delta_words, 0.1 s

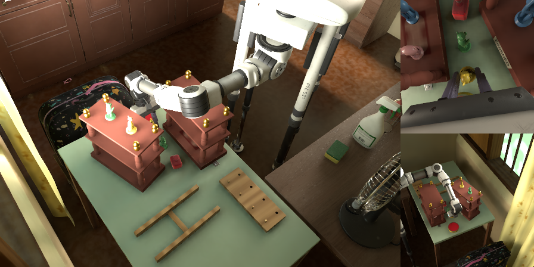R -140 1223 979, 28 91 -31, -75 1 -66, 36. Base. Camera 1276, 4 79 61, 100 -5 0

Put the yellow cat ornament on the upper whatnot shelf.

R up 35 away 28 cw 4 close 10
